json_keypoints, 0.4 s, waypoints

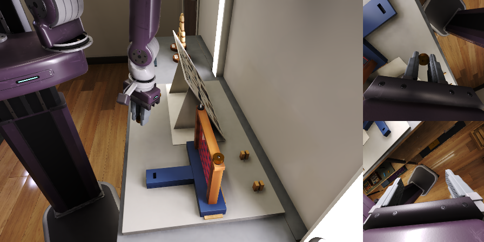R 319 -145 319, 16 40 -90, 67 -72 -20, 94. L 230 308 168, -14 -10 -99, -89 -43 17, 23. Base. Camera 749 143 602, -66 39 -64, 51 86 1
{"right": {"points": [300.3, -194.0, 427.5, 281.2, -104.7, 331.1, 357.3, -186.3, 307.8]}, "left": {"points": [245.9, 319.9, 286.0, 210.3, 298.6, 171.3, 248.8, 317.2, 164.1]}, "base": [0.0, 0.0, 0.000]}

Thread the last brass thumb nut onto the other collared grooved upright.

{"right": {"points": [300.8, -194.5, 427.3, 281.6, -105.0, 330.9, 357.7, -186.6, 307.5]}, "left": {"points": [310.6, 345.2, 340.7, 287.2, 318.2, 224.9, 302.9, 346.2, 219.8]}}
